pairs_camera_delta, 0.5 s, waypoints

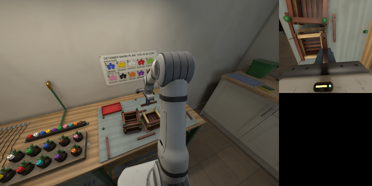R 69 87 788, 0 78 62, -35 -58 73, 15. Camera 726, 0 -79 -62

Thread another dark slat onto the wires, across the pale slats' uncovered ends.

position x=+2 y=+15 z=+9 rotation rx=+0.0 ry=-0.4 rz=-0.1 grip=-15
